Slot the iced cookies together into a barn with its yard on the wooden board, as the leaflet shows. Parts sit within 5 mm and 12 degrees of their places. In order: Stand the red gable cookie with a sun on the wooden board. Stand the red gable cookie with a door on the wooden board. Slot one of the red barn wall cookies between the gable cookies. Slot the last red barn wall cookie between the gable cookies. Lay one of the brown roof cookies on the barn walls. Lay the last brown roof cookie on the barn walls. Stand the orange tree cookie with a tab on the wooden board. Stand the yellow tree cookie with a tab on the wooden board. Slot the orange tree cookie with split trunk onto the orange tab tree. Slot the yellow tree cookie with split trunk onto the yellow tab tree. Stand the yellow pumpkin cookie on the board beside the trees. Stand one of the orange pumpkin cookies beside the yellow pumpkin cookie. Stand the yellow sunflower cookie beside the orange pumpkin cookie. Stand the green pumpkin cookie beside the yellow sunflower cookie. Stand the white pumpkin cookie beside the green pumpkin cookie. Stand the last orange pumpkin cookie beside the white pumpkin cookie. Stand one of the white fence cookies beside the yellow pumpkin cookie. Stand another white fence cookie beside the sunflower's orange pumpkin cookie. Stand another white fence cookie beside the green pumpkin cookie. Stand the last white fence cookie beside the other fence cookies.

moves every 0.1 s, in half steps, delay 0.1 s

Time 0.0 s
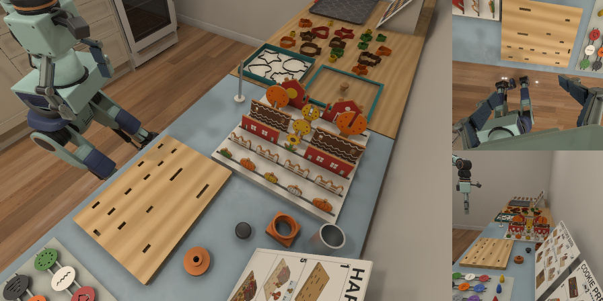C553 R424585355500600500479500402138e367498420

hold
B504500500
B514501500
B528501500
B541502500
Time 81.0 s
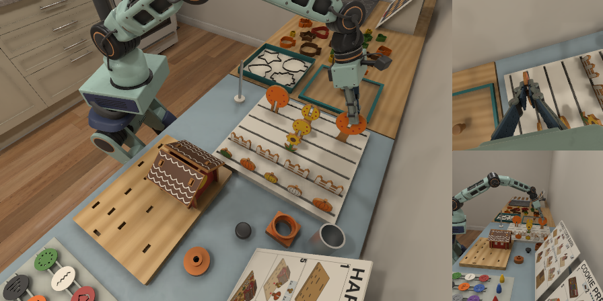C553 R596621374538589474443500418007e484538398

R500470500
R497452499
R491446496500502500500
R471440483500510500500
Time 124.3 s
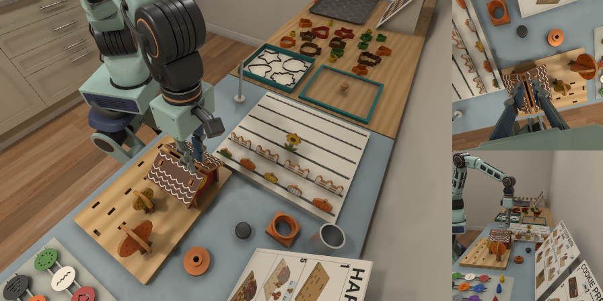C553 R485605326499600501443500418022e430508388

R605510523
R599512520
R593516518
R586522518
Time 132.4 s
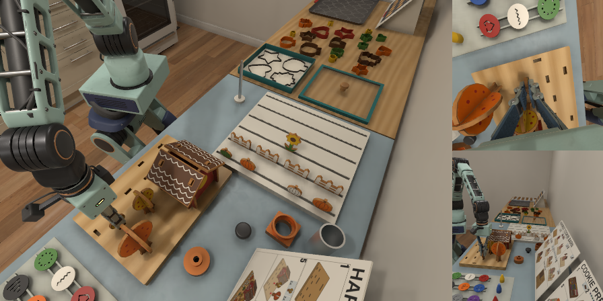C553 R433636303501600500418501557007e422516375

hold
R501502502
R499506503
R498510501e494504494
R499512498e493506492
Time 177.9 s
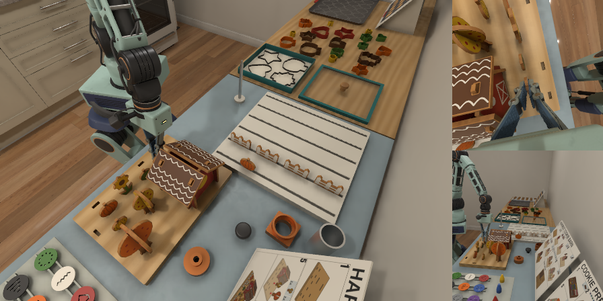C553 R450637351492599489417499556007e427500408

R500500500
hold
hold
hold
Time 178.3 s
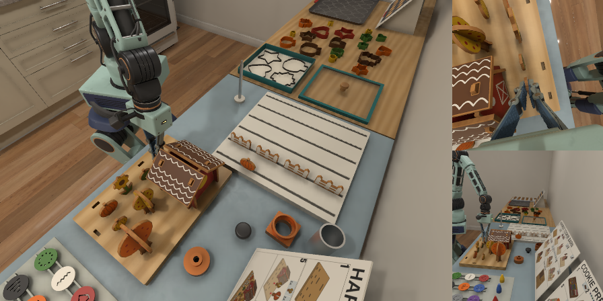C553 R450637351492599489417499556007e427500408

hold
hold
R498496501
R498494501
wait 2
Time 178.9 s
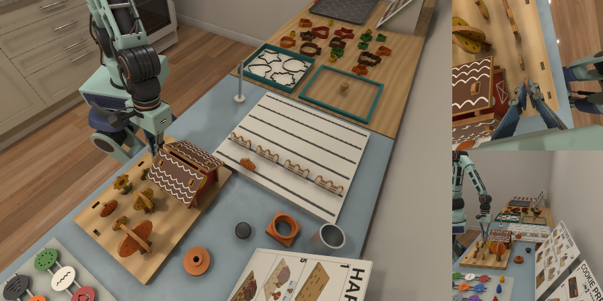C553 R450636351492599489417499556007e427500409

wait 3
R500502500
R500506500
R500508500
R500508500
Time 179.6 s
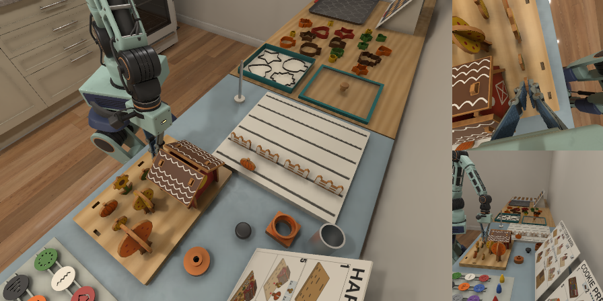C553 R450637351492599489417499556007e427500409

R500508500
R500510500
R500510500
R500508500
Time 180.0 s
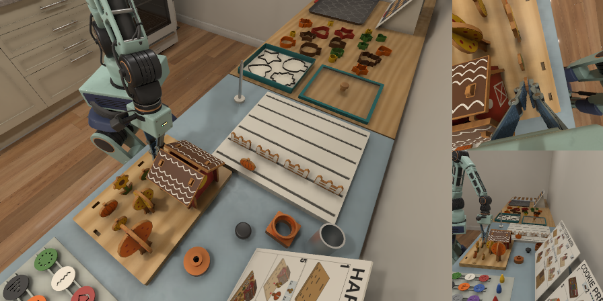C553 R450639351492599489417499556007e428501407

R500506500
hold
R500500500500500500505
R500500500
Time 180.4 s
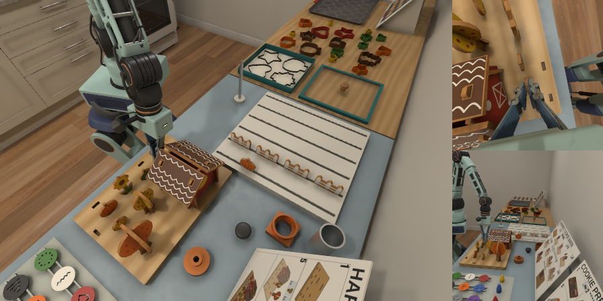C553 R450640351492599489417499556007e429501406

hold
hold
hold
hold
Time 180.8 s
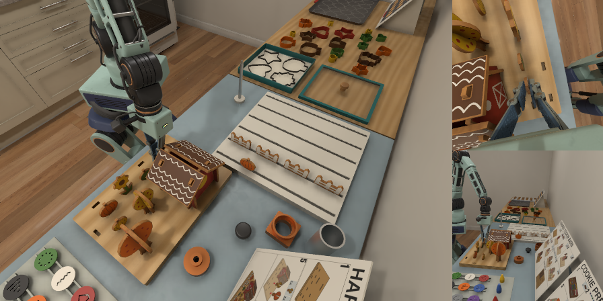C553 R450640351492599489417499556012e429501406

R501484502500500500510
R503466505
R502440508
R502420508
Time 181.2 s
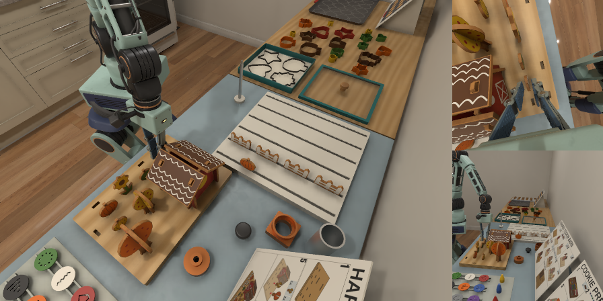C553 R450635352492599489417499556022e427500409

R505404509500496500500
R510400508501490502500
R522408505503480501500
R537422503505470501500
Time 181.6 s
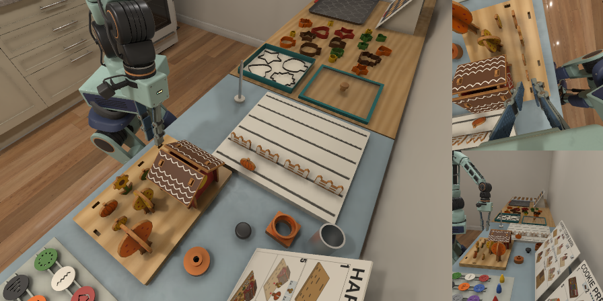C553 R451617354492599488415500553022e419497424

R548446499505466501500
R553466496505464501500
R555486495504462500500
R555500495503462501500
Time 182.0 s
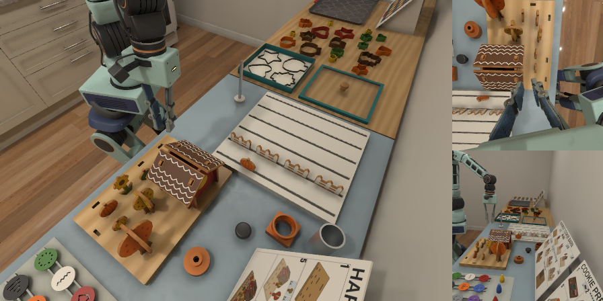C553 R462604354495599490404498528022e418497426

R554508493503464501500
R556514492504462500500
R556518492504462500500
R555520495503464501500
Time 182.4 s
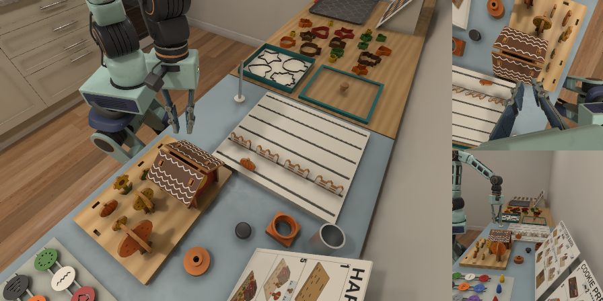C553 R474606352497600492400497500022e424498419

R557522494502464499500
R556522492503464498500
R554522493504464500500
R552522494503464501500
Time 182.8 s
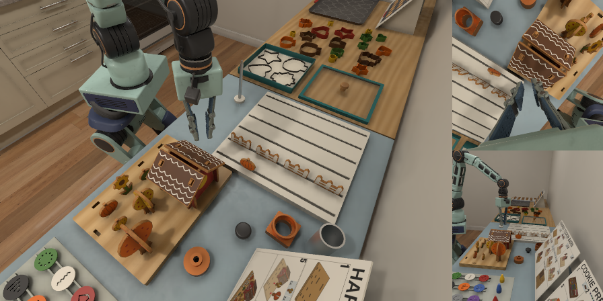C553 R486611351499600494404497473022e431500411

R552522494502466499500
R552520494503466498500
R548520494503468498500e522518463
R545520494502470499500
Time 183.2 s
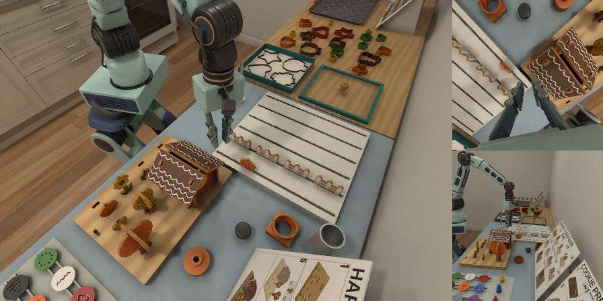C553 R498616349500600497414498449022e438504404

R544522492502470499500
R545522496502472499500
R542522496502474499500
R539520495502474499500
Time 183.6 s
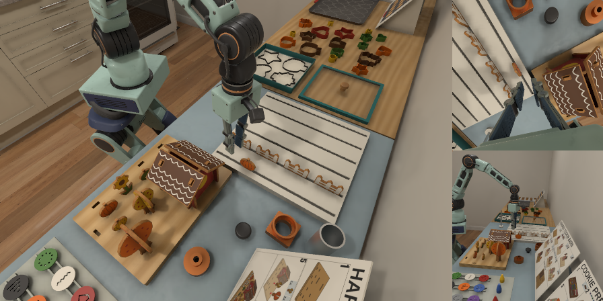C553 R506620348500600498426499433022e443508396

R535522495502476499500
R533524496502478499500
R526526496500484500500
R517524497500490500500
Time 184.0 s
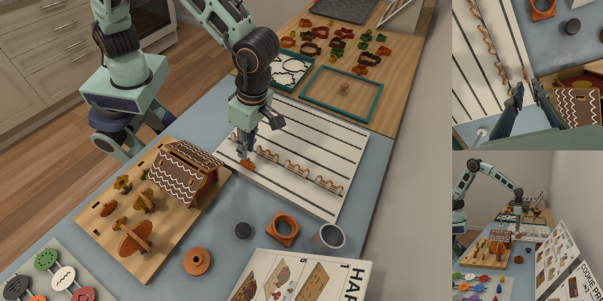C553 R515625347500600500440501420022e449513391

R509514499500494500500
hold
R500500500
hold
hold
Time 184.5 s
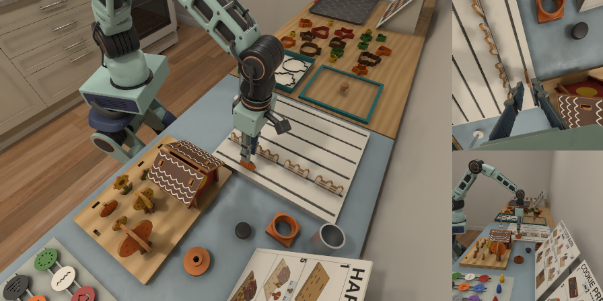C553 R516628347500600500443500418022e451515389

R500510500
R500524500
R500540500
R500548500
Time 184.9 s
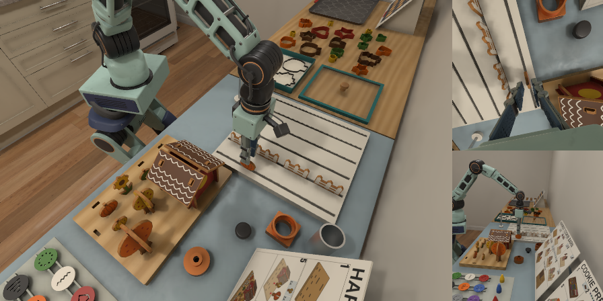C553 R516631347500600500443500418022e452516388

R500544500
R500530500
R500516500
R500504500
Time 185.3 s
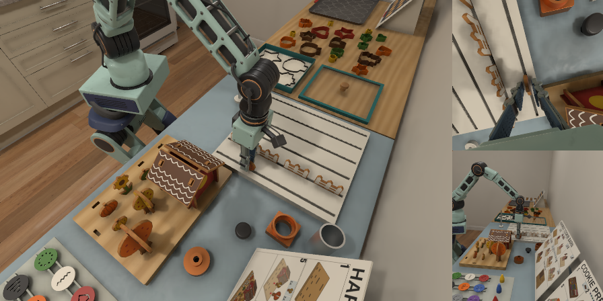C553 R516640347500600501443500418022e455519385

hold
R500498500500500500485
hold
hold
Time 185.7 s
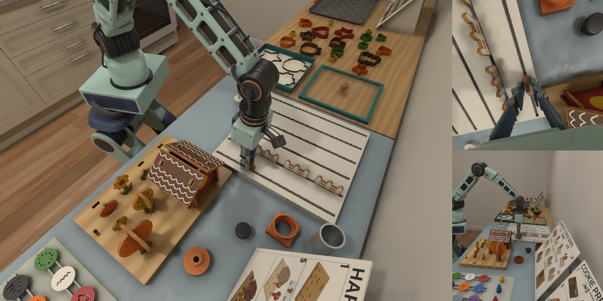C553 R516640347500600500443500418015e455519385

hold
hold
hold
R500484500
R498468501
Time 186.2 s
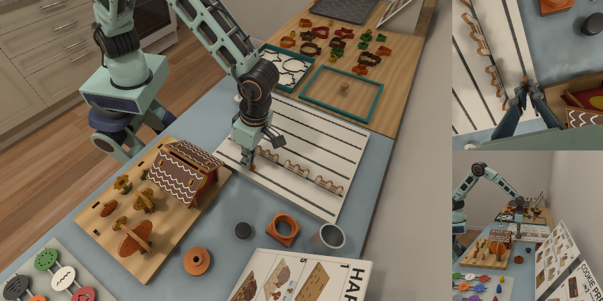C553 R516640347500600501443500418007e455519385

R490454503500508500500
R478452506500516500500
R464456510502526499500
R453464515502534499500
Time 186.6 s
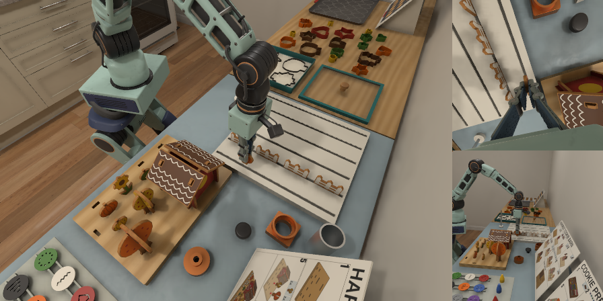C553 R513630348500600500437500423007e451515389

R448472515501538502500
R448474515501538502500
R449476517501538502500
R448478515501538502500
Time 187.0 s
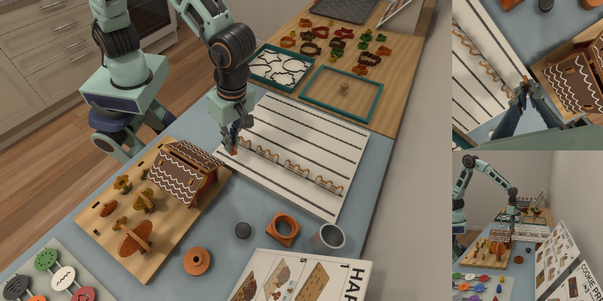C553 R503624351501600501420501440007e444508397

R448480518501538502500
R447480516501538502500
R448480515501538502500
R448480515501538502500
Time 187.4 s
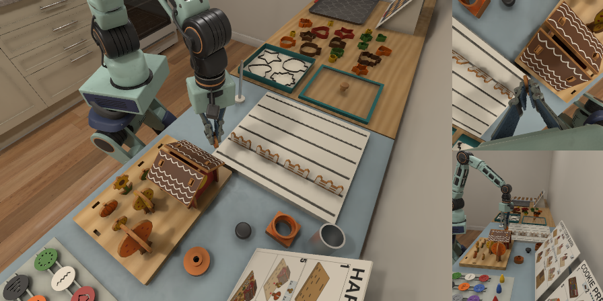C553 R491619355500600501405500469007e436503405

R449482517501538502500
R451484516501536502500
R453486515500536500500
R452486513500536500500
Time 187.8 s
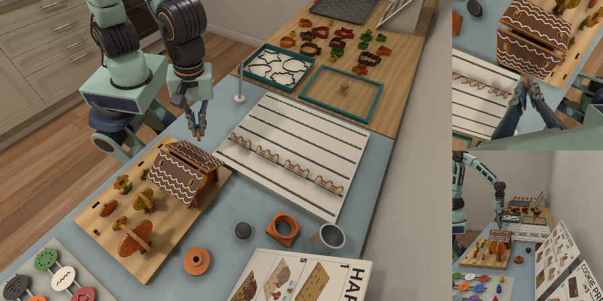C553 R480615358500600501400500497007e429500413

R454488514501534502500
R456494513501532502500
R460500511501530502500
R462502511501528502500
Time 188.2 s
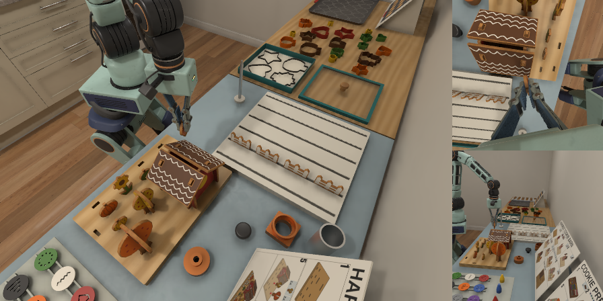C553 R471613361500600500402500520007e423498420

R464508510501528502500
R464514510498528501500
R467524508498526501500
R474532507501524502500
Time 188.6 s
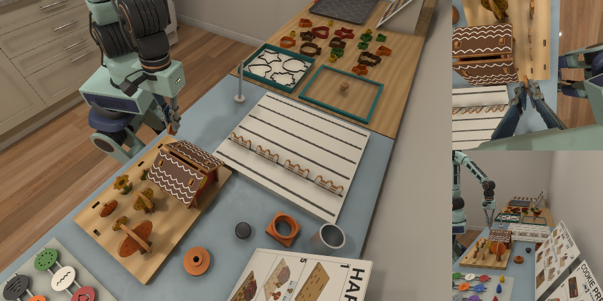C553 R462615363500600500410500543007e420497423

R479544504501522502500
R484552500500518500500
R491550501500510500500
R499546498500504500500
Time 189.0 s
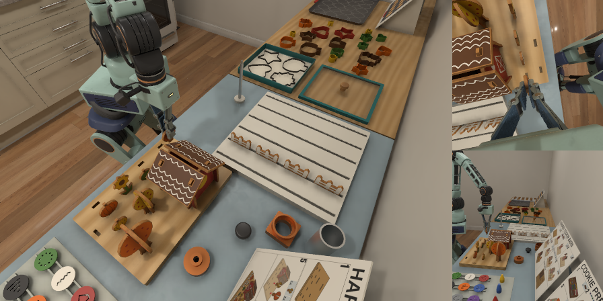C553 R458625364499600501417499556007e421498420

R502538499500502500500
R502532499
R502524499
R502516499
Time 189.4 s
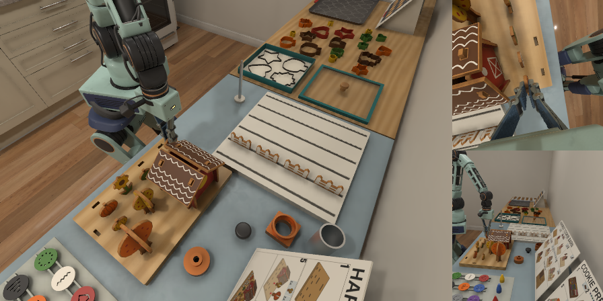C553 R458633364499600501418499557007e426499414

R500506500
hold
hold
hold
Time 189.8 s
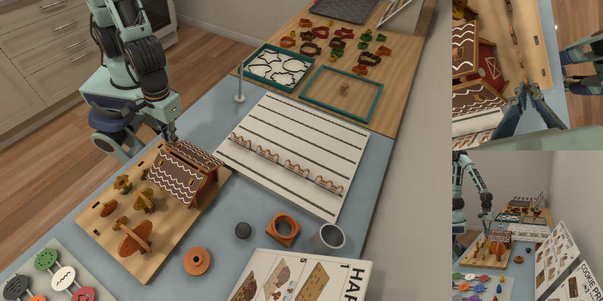C553 R458635364499600501418499557007e427499413

hold
R500502500
R502506499
R502510499
R500510500
R498510501
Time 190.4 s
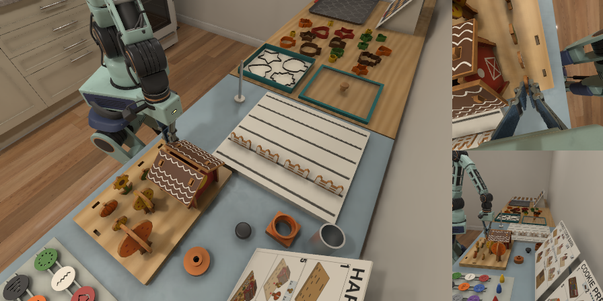C553 R458636363499600501418499557007e427500412

R500510500
R502510499
R500510500
hold
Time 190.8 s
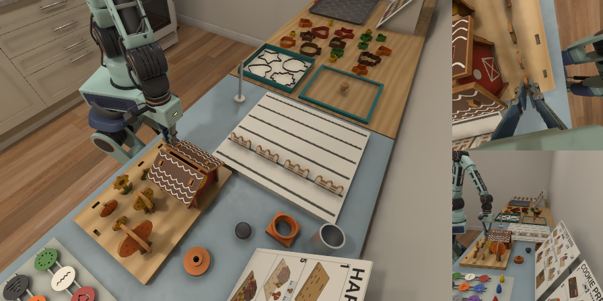C553 R458638363499600501418499557007e428500410

R500502500
R500500500500500500505
hold
hold
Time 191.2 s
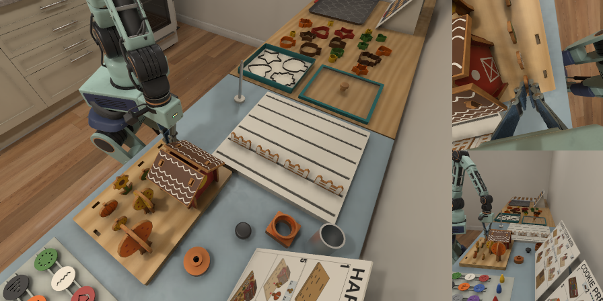C553 R458639363499600501418499557009e429500410

hold
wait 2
R500484500500500500510
R500464500
R498438501
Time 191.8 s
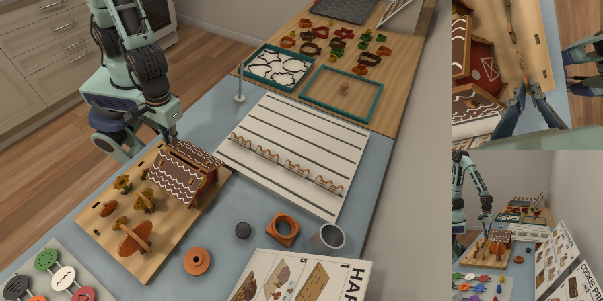C553 R458638364499600501418499557012e428500411

R500418500498498501500
R515404498497490499500
R536408494495482499500
R560432487495472499500
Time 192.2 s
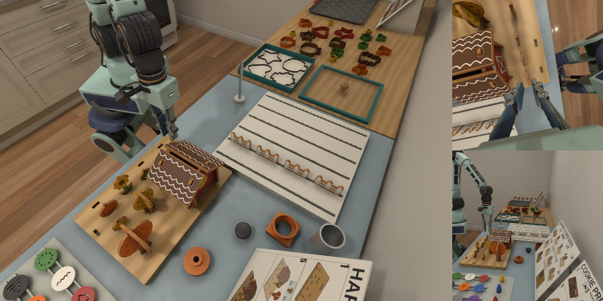C553 R459621363500600499416500554022e420497422

R580460482493466500500
R590486476493462500500
R592500474492462498500
R593508472491462496500
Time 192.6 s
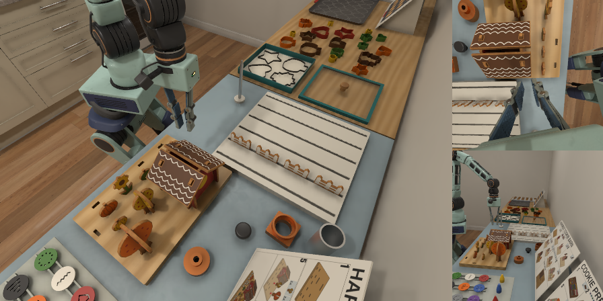C553 R475611360501600494406503533022e423498421

R593514472489462497500e541512452
R594516473489464497500e541516452
R593514472491464496500
R594514473491462496500
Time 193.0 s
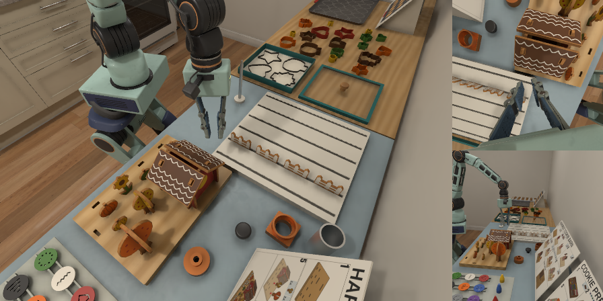C553 R492613355504599489400505508022e432500411

R593516472491462496500
R593516472491462496500
R593514472491462496500
R591514473491464496500
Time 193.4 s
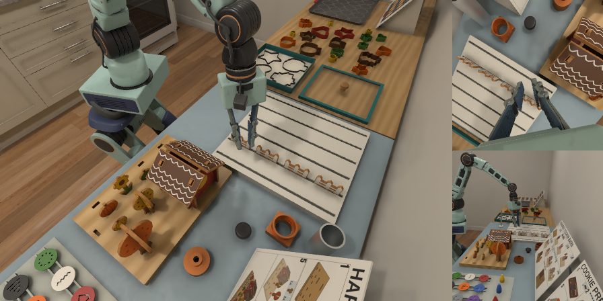C553 R515617348510598484403506476022e443506402

R592514474490464495500
R594514473490464495500
R591514473491464496500
R585516474491466496500
